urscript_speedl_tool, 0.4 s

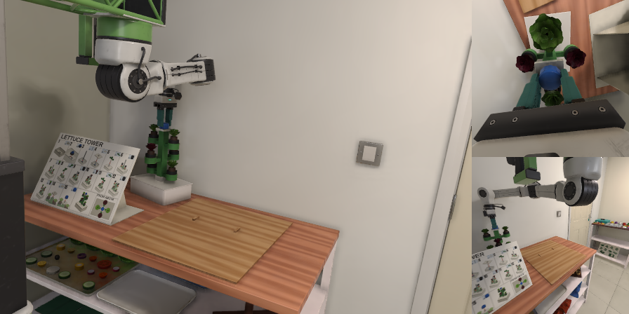R -296 234 1624, 0 100 0, -55 0 -83, 38. Base. Camera 570, 2 21 98, 100 -10 0

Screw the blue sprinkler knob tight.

speedl(in_tool([0.000, 0.000, 0.000, 0.00, -0.01, 0.04]), a=5)
rq_move(120)
set_base([0.000, 0.000, 0.000])
